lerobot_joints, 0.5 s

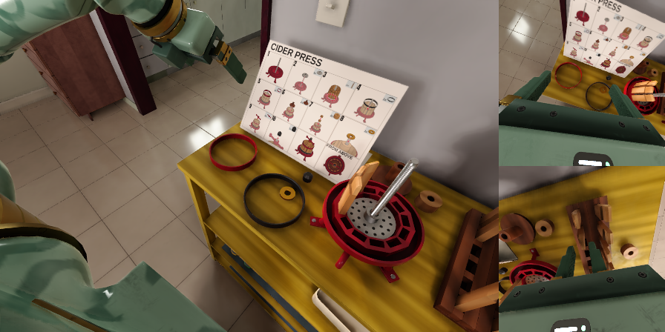R joints 97 30 -87 57 -128 110 0, 631 -268 961, 0 1 -100, -16 -99 -1, 26. L joints 101 80 -65 134 -135 103 21, 456 329 1131, 63 0 -77, -1 -100 0, 110. Torso joints 298. Base. Camera 147 43 1331, 55 37 -75, 55 -83 0
{"right_j1.pos": 96.5, "right_j2.pos": 30.2, "right_j3.pos": -86.6, "right_j4.pos": 56.7, "right_j5.pos": -127.8, "right_j6.pos": 109.8, "right_j7.pos": 0.0, "right_grip.pos": 24, "left_j1.pos": 100.8, "left_j2.pos": 79.7, "left_j3.pos": -65.4, "left_j4.pos": 134.3, "left_j5.pos": -135.2, "left_j6.pos": 103.1, "left_j7.pos": 21.3, "left_grip.pos": 100, "t1.pos": 298.2, "forward.pos": 0.0, "left.pos": 0.0, "turn_left.pos": 0.0}

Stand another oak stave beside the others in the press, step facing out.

{"right_j1.pos": 94.8, "right_j2.pos": 30.1, "right_j3.pos": -86.4, "right_j4.pos": 56.8, "right_j5.pos": -127.8, "right_j6.pos": 108.1, "right_j7.pos": 0.5, "right_grip.pos": 24, "left_j1.pos": 100.8, "left_j2.pos": 79.7, "left_j3.pos": -65.4, "left_j4.pos": 134.2, "left_j5.pos": -135.2, "left_j6.pos": 103.1, "left_j7.pos": 21.3, "left_grip.pos": 100, "t1.pos": 298.2, "forward.pos": 0.0, "left.pos": 0.0, "turn_left.pos": 0.0}
